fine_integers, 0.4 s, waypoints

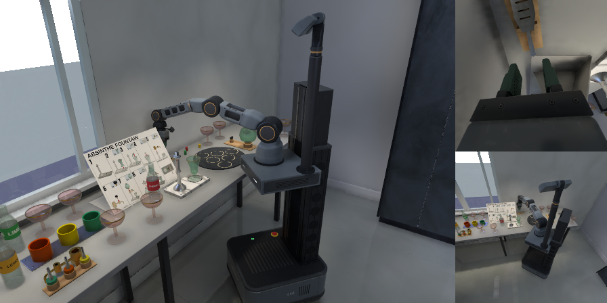R 587 -348 113, 11 14 -98, -77 63 0, 40. Base. Camera 675 1358 811, -25 -88 -40, -96 29 -2
58699,-34750,11293,-12775,26918,1209,3981,0,0,0

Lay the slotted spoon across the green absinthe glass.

59704,-33490,2414,-12871,26848,1147,3981,5,0,3
